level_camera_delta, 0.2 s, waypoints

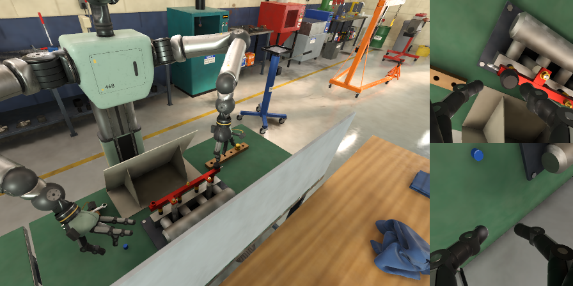R -307 700 339, 57 80 -19, 81 -50 31, 32, tips 0 -26 144, 23 102 129, 0 24 146, -23 101 131. L 60 626 720, 0 99 -14, -42 -12 -90, 44, tips 0 32 145, 23 -99 132, 0 -30 147, -23 -103 129. Base. Camera 833, 3 61 79, 100 -5 0

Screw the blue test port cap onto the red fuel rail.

R502501505479467514499t500500500i500500500m500500500r500503497 L506500506495459510499t500500500i500495495m500500500r500500500 B500500500
